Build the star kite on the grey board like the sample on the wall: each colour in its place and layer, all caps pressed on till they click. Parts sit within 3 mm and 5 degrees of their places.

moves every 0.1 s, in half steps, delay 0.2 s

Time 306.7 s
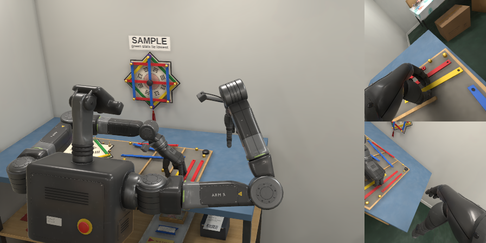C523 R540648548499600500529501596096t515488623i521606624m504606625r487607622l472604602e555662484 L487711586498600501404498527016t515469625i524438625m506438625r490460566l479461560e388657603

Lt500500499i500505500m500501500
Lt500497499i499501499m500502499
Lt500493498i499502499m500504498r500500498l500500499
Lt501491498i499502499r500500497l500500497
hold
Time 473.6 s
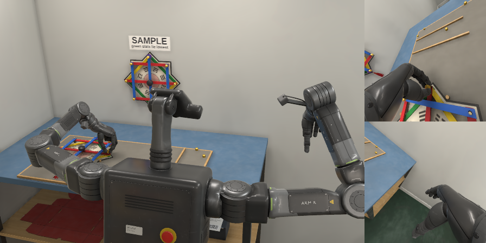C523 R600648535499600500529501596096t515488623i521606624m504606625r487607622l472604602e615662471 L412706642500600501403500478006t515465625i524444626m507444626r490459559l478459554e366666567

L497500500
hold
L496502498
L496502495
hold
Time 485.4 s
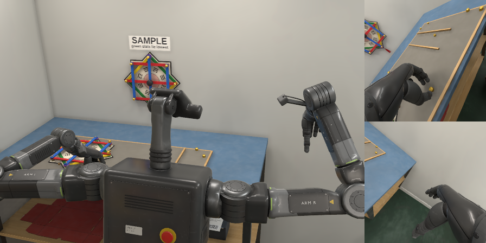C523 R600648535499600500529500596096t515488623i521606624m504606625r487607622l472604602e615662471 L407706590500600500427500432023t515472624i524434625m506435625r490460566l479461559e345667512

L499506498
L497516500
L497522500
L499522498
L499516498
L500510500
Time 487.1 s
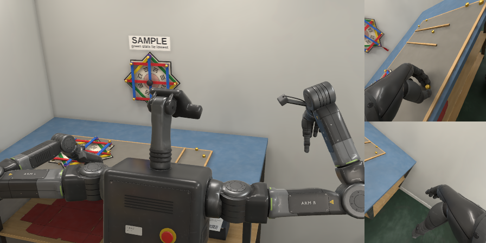C523 R600648535499600500529500596096t515488623i521606624m504606625r487607622l472604602e615662471 L407711590500600500427500432010t515467624i524441625m506441625r490460566l479461559e345666511

Lt501496499i500501499m500501499
Lt501493498i499501499r500500497l500499498
L500492500l500500497
L500478500t501491498i499504499m500504499r500500497
L500466500t500493499r500500497l500500498
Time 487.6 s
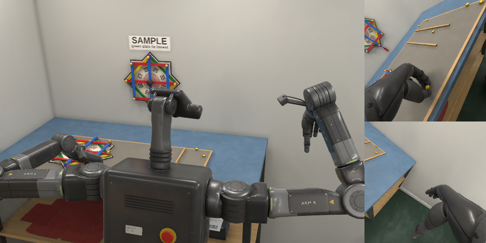C523 R600648535499600500529500596096t515488623i521606624m504606625r487607622l472604602e615662471 L407711590500600500427500432007t515466624i524443625m507443625r490460564l479461558e345666511

L500466500e502510509
L500476500t500493498m499504498r500499497l500499498e502510509
L500486500e501504504
hold
hold
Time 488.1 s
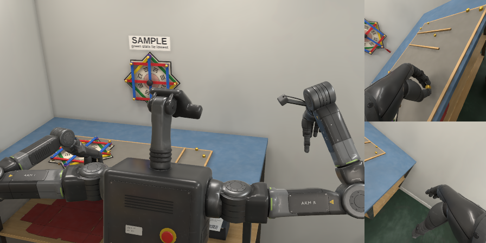C523 R600648535499600500529500596096t515488623i521606624m504606625r487607622l472604602e615662471 L407705590500600500427500432006t515465625i524443626m506444626r490459560l478460555e345667512

hold
L498484501
L496470505500498500500
L486468518500494500500
L472478536500490500500
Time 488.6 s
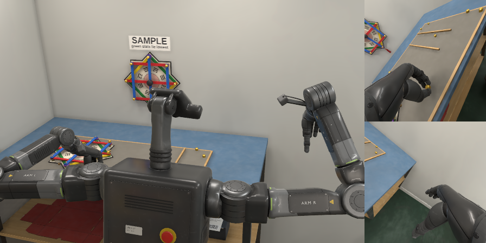C523 R600648535499600500529500596096t515488623i521606624m504606625r487607622l472604602e615662471 L407704590500600500427500432006t515465625i524443626m506444625r490459560l478460554e345667512

L453488557500484500500
L438496575500478500500
L430500584500474500500
L428500588500472500500
L425498590501470502500
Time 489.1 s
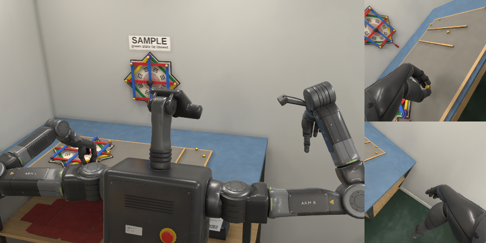C523 R600648535499600500529500596096t515488623i521606624m504606625r487607622l472604602e615662471 L397699603500600500437500423006t515465625i524443626m506444625r490459560l478460554e345666519

L426498592501470502500
L426498589501472502500
L426498589501472502500
L425498590501472502500
L426498589501472502500
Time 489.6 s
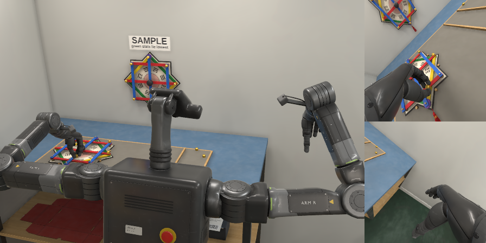C523 R600648535499600500529500596096t515488623i521606624m504606625r487607622l472604602e615662471 L380699623501600499455500410006t515465625i524443626m506444625r490459560l478460554e347665530

L425500590501470502500
L425498590501470502500
L426498589501472502500e541494579
L433498584502474503500e548488582
L442502570502478503500
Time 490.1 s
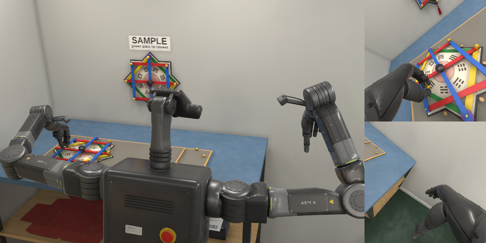C523 R599648535500600500529500596096t515488623i521606624m504606625r487607622l472604602e615662471 L361699646501600499479499402006t515465625i524444626m506444625r490459560l478460554e353666548

L458510551501482502500
L474516529
L488518514502494503500
L495514504
L499504498501500502500
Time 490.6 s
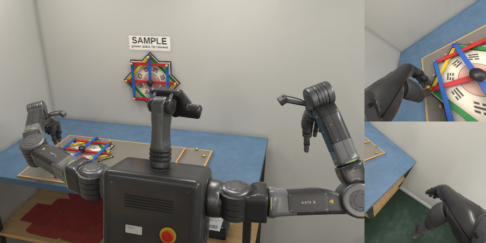C523 R600648535499600499529501596096t515488623i521606624m504606625r487607622l472604602e615662471 L348702662501600499496499400006t515465625i524444626m506444625r490459560l478460554e364665565

hold
hold
L502498499
hold
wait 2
L500496497
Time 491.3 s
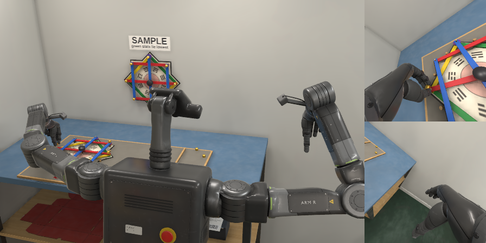C523 R599648535499600500529501596096t515488623i521606624m504606625r487607622l472604602e615662471 L347704663500600500496500400006t515465625i524444626m506444625r490459560l478460554e364665564

L500494497
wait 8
L500500493
L500502490
L498504491
L499506496
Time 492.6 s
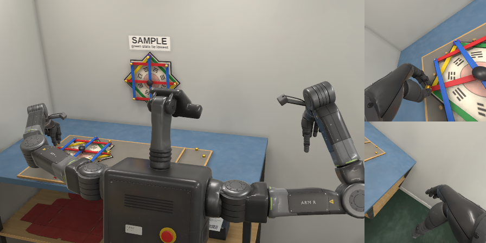C523 R600648535499600500529501596096t515488623i521606624m504606625r487607622l472604602e615662471 L347704662500600500496500400006t515465625i524444626m506444625r490459560l478460554e364665564

L500508497
L502508499
hold
hold
L499498498
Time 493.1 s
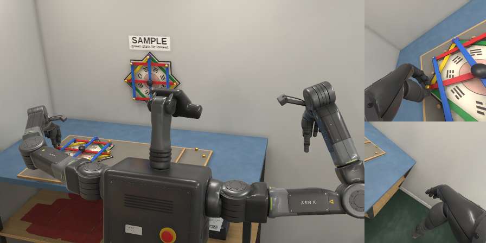C523 R600648535499600500529501596096t515488623i521606624m504606625r487607622l472604602e615662471 L347706661500600500496500400006t515465625i524444626m506444625r490459560l478460554e363666563

hold
hold
Lt500495498i499503499m500502499
Lt500498500i500501500m500501500
L500498497t500501500i500499500m500499500
Lt500501500i500499500m500499500
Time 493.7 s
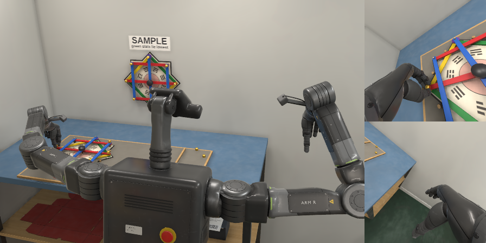C523 R600648535499600500529501596096t515488623i521606624m504606625r487607622l472604602e615662471 L347706662500600500496500400006t515465625i524444626m506444625r490459560l478460554e363666563

Lt500502500i500498500m500498500
Lt500502500i500497500m500497500
Lt500505500i500493500m500493500r500500501l500500501
Lt500503500i500495500r500501503l500501502
Lr500501505l501501503
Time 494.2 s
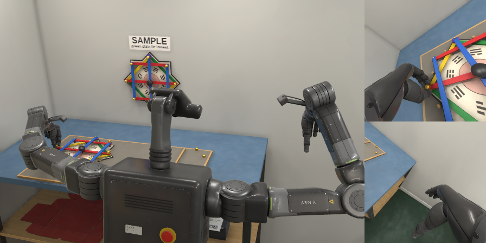C523 R600648535499600500529501596096t515488623i521606624m504606625r487607622l472604602e615662471 L347707661500600500496500400014t515469625i524439626m506440625r490459560l478460554e363666563

Lm500499500l501501503
hold
L500494500r500500502l500500502
L500490500t500495500i500504500m500503500
Lt500493500i500506500m500505500
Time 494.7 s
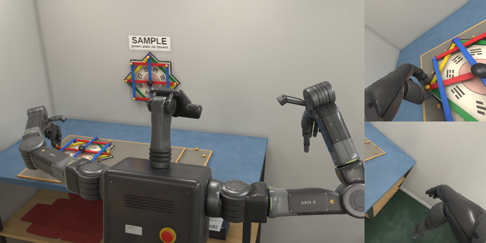C523 R599648535500600500529501596096t515488623i521606624m504606625r487607622l472604602e615662471 L347707661500600500496500400019t515471625i524436626m506436625r490460565l479461558e363666563

Li500507500m500505500l500500501
Lt500494500i500507500m500505500
Lt501499499i500507499m500505500
Li499501499m500505500
Lm500505500
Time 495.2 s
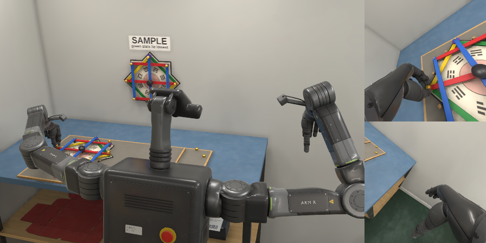C523 R600648535499600500529501596096t515488623i521606624m504606625r487607622l472604602e615662471 L347706662500600500496500400008t514465625i525443627m506442625r490460566l479461560e363666563

L500500497t501497499i499502499
L500504497t501490497i499507498m500502498r500500499l500500499
L500508497t501485495i498510497m500504497r500500497l501500497
L500510497t501483495i498510497
L499512498t502483494m500506497r500500497l501499497
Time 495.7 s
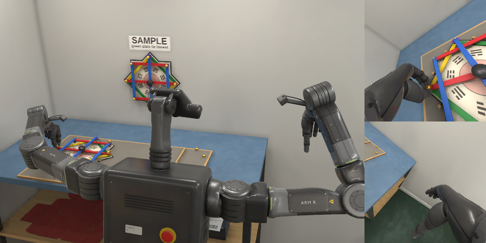C523 R600648535499600500529501596096t515488623i521606624m504606625r487607622l472604602e615662471 L347706662500600500496500400005t515465624i524444626m506446625r490460565l479461559e363666563

L499514498t502481494i498511496r500500497l501500497
Lm499507497
Li497511496r500500497l500500498
Lt503481493r500500497l500500498
hold
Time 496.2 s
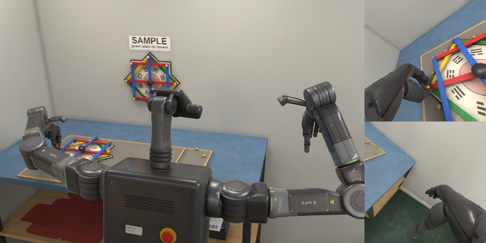C523 R600648535499600500529500596096t515488623i521606624m504606625r487607622l472604602e615662471 L347707662500600500497500400003t514464624i525446626m506446624r491460560l480461554e363667563

Lr499499498l500499498
L500508500t503483494i497509496m500506497
L500502500t502485495i497509497m500505498
L500498500t501492498i499504499m500503499
Lt500499500i501500500m500501500r501501501l500501501
Lt500501500i500499500m500499500
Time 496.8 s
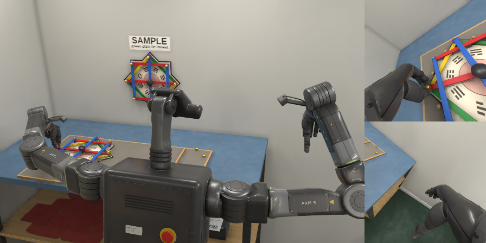C523 R600648535499600500529501596096t515488623i521606624m504606625r487607622l472604602e615662471 L347707662500600500496500400004t514464624i524445626m505446625r490459557l479460552e363666563

Lm500498500
Lt500501500i500498500m500498500
Lt500502500i500497500m500497500
Lt501508500i500487500m500490500r500500502l500500502
Li499491499l500500503
Lt501504499m501493500r499499504l501501503
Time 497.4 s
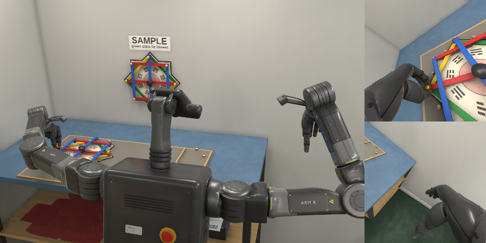C523 R600648535499600500529501596096t515488623i521606624m504606625r487607622l472604602e615662471 L347707662500600500496500400011t513468625i525441626m505443625r491460558l479461553e363666563

Lt501500500i499500500r499499504l501501503
Li500501500r499500502l500500502
Lr500500502l500500502
Lt500494500i500506500m500504501r500500503l500499502
hold
Lt500494500i500506500m500505500
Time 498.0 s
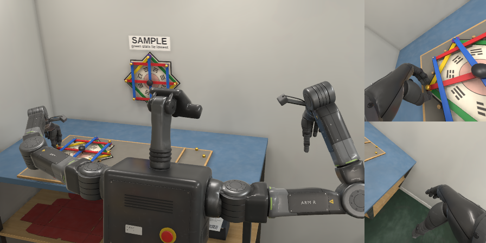C523 R599648535500600500529501596096t515488623i521606624m504606625r487607622l472604602e615662471 L347707662500600500496500400023t515473625i524435625m506434625r490460564l479462558e363666563

Lt500495500i500506500m500506500
Lt500495500i500506500m500506500
Lt500500499i500506500m500506500
Lt500501499i500502499m500506499
Lt500493498i499503498m500503498
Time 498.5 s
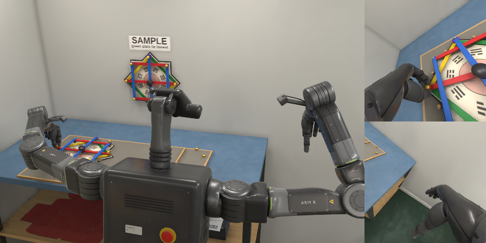C523 R599648535499600500529501596096t515488623i521606624m504606625r487607622l472604602e615662471 L347707662500600500496500400009t515466625i524443626m506442626r490460566l479461559e363666563

Lt501488498i499505498m500504498r500500498l500500498
Lt501484496i499506498m499505497r500500497
Ll501500497
Lt501487496i498506498m499507496r500500497
L499496498r500500497l501499498
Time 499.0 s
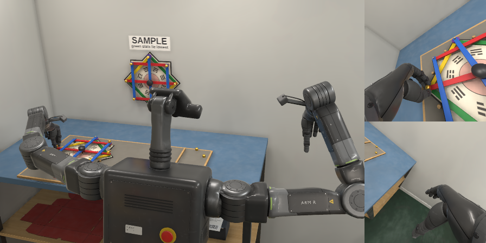C523 R599648535499600500529501596096t515488623i521606624m504606625r487607622l472604602e615662471 L347707662500600500496500400006t514466625i524445625m506443626r490460564l478461558e363666563

L499492498t502488496l501500498
L500490497r500500497l500500498
L500490497
Lr500499497l500500498
hold
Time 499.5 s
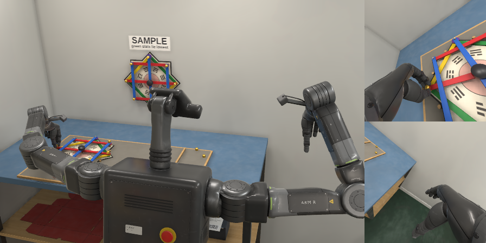C523 R600648535499600500529501596096t515488623i521606624m504606625r487607622l472604602e615662471 L347706662500600500496500400006t514465624i524445626m506443626r490460560l479460554e363666563

hold
L499500498r499499498l500499499
L500504497t502490497i499504498m500506497r500499499
L500504497t501497499i500501499m500502499r500499500l501500500
Lt500501500i500499500m500499500r500501501l500501501
Lt500501500i500499500m500498500r500501501
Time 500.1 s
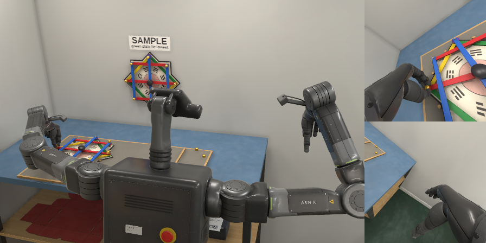C523 R600648535499600500529501596096t515488623i521606624m504606625r487607622l472604602e615662471 L347707662500600500496500400006t514466624i524445625m506443626r490459557l478460552e363666563

Lt500502500i500498500m500497500
Lt500502500i500498500m500497500
Lt500505500i500492500m500494500r500500501l501500501
Lt501504500i500492500r500500502l500500503
Lt501502500r500499504
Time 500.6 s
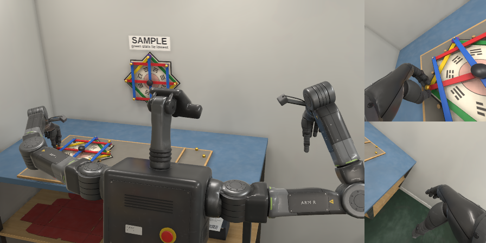C523 R600648535499600500529501596096t515488623i521606624m504606625r487607622l472604602e615662471 L347707662500600500496500400013t514469625i524442625m506440626r490460558l478461553e363666563

Li500498500r500500504l500500502
L502494499r500500504l501500502
L502480499
L503466498t500501500i500499500m500499500r500500502l500500502
L516460491r500500502l500500502
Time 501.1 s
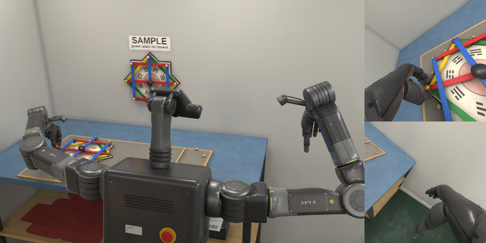C523 R599648535499600500529501596096t515488623i521606624m504606625r487607622l472604602e615662471 L347707662500600500496500400021t515471625i524435625m506435626r490459563l479461557e363666563

L534464482
L560476471500498500500l500500502
L583488464
L600496457500498500500
L607498453
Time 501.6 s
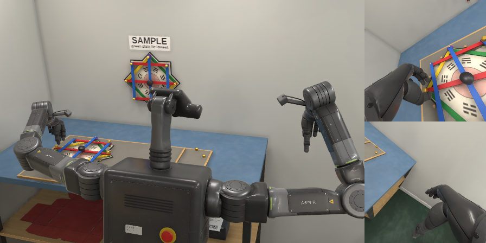C523 R599648535500600500529501596096t515488623i521606624m504606625r487607622l472604602e615662471 L356699658500600500497500400023t515472625i524434625m506434626r490459566l478461559e360665559

L609498452499498498500
L609498452499498498500
L610498451499498498500e494496492
L609498452e499492498
L609496452499498498500
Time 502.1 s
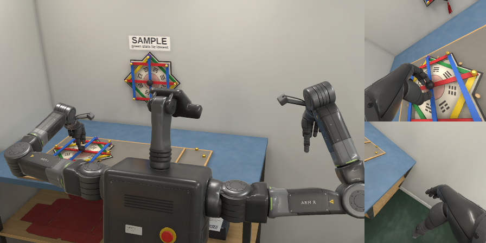C523 R600648535499600500529501596096t515488623i521606624m504606625r487607622l472604602e615662471 L383699647500600500499500400023t515472625i524434625m506434626r490459566l478461560e355666550

L607496453
L609498452500498500500
L610498454500498500500
L610498454
L607498453499498498500e533492548
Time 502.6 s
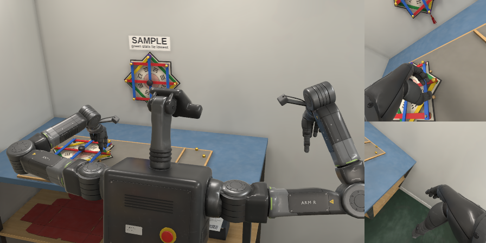C523 R600648535499600500529501596096t515488623i521606624m504606625r487607622l472604602e615662471 L410699635500600500501500400023t515472625i524434625m506434626r490459566l478461560e356665553

L608498451e538490552
L607498453500498500500e548488559
L609498452500498500500
L607498453
L609498452499498498500
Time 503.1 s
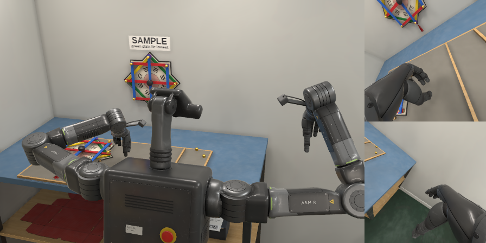C523 R600648535499600500529500596096t515488623i521606624m504606625r487607622l472604602e615662471 L438699623500600500503500400023t515472625i524434625m506434626r490459566l478461560e365663565

L607498453e585484564
L606498452500498500500
L597498456
L580510464
L555524474499498498500
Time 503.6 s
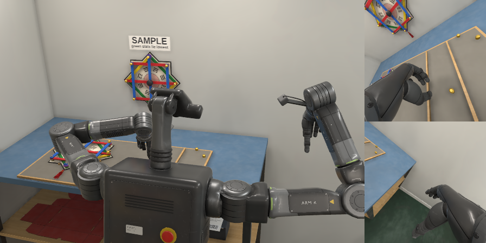C523 R600648535499600500529501596096t515488623i521606624m504606625r487607622l472604602e615662471 L465699612500600500505500400023t515472625i524434625m506434626r490459566l478461560e385660582

L529530486
L512528493
L500516497
hold
hold
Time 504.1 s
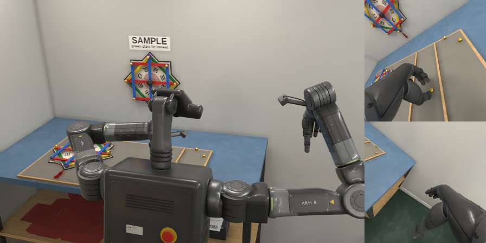C523 R600648535499600500529501596096t515488623i521606624m504606625r487607622l472604602e615662471 L476706607500600500506500400023t515472625i524434625m506434626r490459566l478461560e398663588

hold
hold
hold
L496500501
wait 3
L495506496
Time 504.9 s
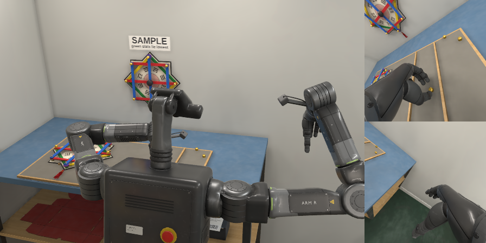C523 R600648535499600500529501596096t515488623i521606624m504606625r487607622l472604602e615662471 L476706607500600500506500400023t515472625i524434625m506434626r490459566l478461560e398663588

L494514495
L495520496
L496520498
L497518500
L497512500
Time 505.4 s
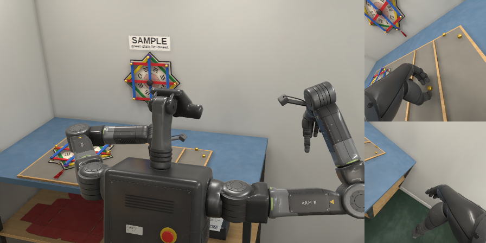C523 R600648535499600500529501596096t515488623i521606624m504606625r487607622l472604602e615662471 L475710607500600500505500400023t515472625i524434625m506434626r490459566l478461560e397665588

hold
L499500498
Lt501496500i500503500m500503500e503492500
Lt501494500i500505500m500506500
Li500505500
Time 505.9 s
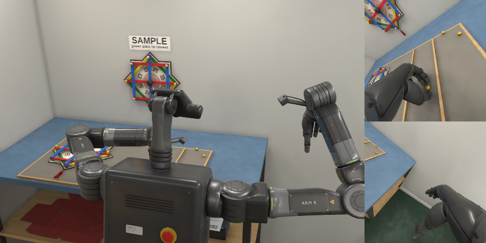C523 R600648535499600500529501596096t515488623i521606624m504606625r487607622l472604602e615662471 L475711607500600500506500400023t514472625i524434625m506434626r490459566l478461560e397666588

Lt500493500i500505500m500506500
L497498500t500493499i500505500m500506499
L497484500t500492499i500505500m500506499
L497470500t500492499i500506500m500506500
L499462498t501497499i499502499m500501500
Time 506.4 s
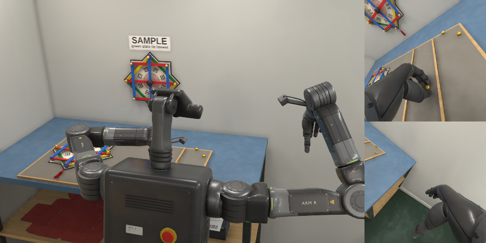C523 R600648535499600500529501596096t515488623i521606624m504606625r487607622l472604602e615662471 L475711607500600500506500400008t515466625i524442626m506443625r490459566l478461560e397665588

L499468498t501493497i499503498m500501498r500500498l501500498
L499480498m500500498r500500497
L497492500t501494498l501500497
Li499505499r500500497
L497498500r500500497l500500498
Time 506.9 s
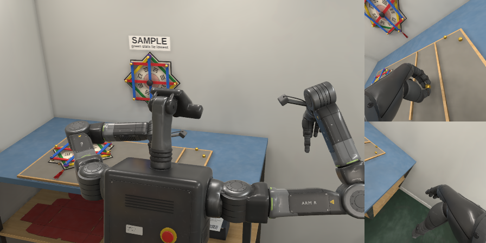C523 R600648535499600500529501596096t515488623i521606624m504606625r487607622l472604602e615662471 L475705607500600500506500400005t515464624i524442625m506444625r490459563l479461558e397662588

hold
Lr499499498l500500498
hold
L497490500
L497476500r500499499l500499499
L489468508
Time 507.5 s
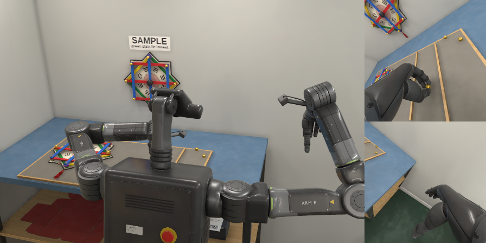C523 R600648535499600500529501596096t515488623i521606624m504606625r487607622l472604602e615662471 L475704607500600500506500400006t515464624i524442626m506444625r490459560l479461555e397662588

L475472521
L454482536500498500500
L436492552500496500500
L423496564500494500500e440504469
L416498572e440502465
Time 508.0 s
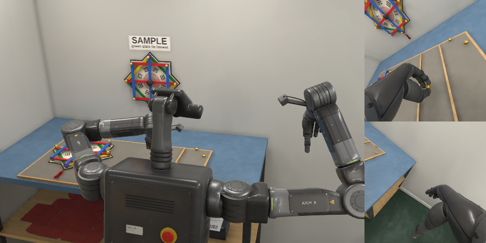C523 R600648535499600500529501596096t515488623i521606624m504606625r487607622l472604602e615662471 L471699611500600500506500400006t515464624i524442626m506444625r490458559l478460554e393660586

L414498576500496500500e445506466
L412498577500494500500e451506467
L413498574502494499500
L411498575503494500500
L411500575
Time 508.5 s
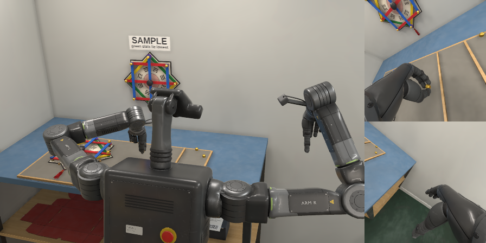C523 R600648535499600500529501596096t515488623i521606624m504606625r487607622l472604602e615662471 L451699629500600499510499401006t515464624i524442626m506444625r490458559l478460554e379662578

L413498574501496502500
L413498574500494500500
L416498574502494499500e494498495
L416498574502494499500e500496500
L414496573503494500500e506498505
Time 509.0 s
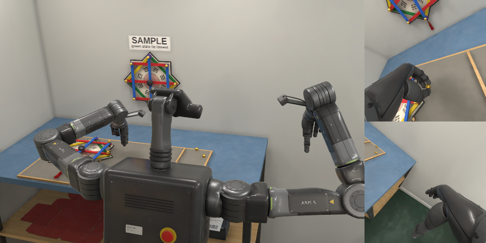C523 R600648535499600500529501596096t515488623i521606624m504606625r487607622l472604602e615662471 L426699651500600499515499401006t514464624i524442626m506444625r490458559l478460554e372663573

L413496574e512500513
L414498576503496500500t502495499i498505498m500501500e519500516
L417500576500494500500e532500526
L420494574502494499500e541494532
L429500562501496502500
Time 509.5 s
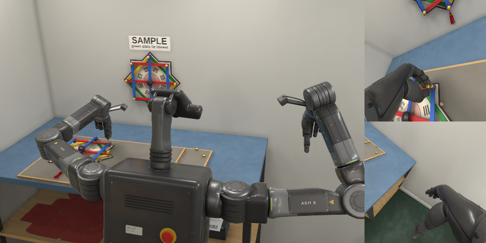C523 R600648535499600500529501596096t515488623i521606624m504606625r487607622l472604602e615662471 L404699670500600499519499402006t515464624i524443626m506445625r490458559l478460554e376663576

L441500551503496500500
L460508534
L479514518
L493514508
L501508502
